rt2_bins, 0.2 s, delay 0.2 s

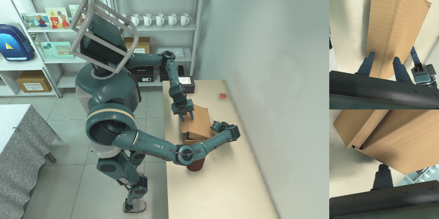R 572 -30 44, -9 69 -72, -76 41 50, 0. L 411 -2 131, 34 -6 -94, 93 -14 34, 45. Base. Camera 183 -682 960, 10 67 -73, 99 -14 0

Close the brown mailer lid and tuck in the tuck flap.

0 128 128 128 128 128 128 255 131 127 123 128 125 128 151 128 128 128
